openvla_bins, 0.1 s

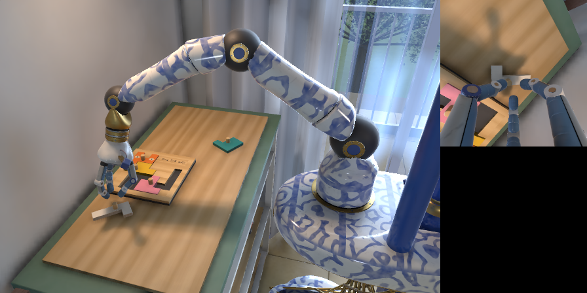R -290 120 987, -16 94 30, -99 -15 -5, 27, tips 0 -22 146, 19 11 147, -19 11 146. Base. Camera 729, -2 -83 -56

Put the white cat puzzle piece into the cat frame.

128 129 129 128 128 128 48 128 128 128 128 128 128 128 128 128 128 128 128
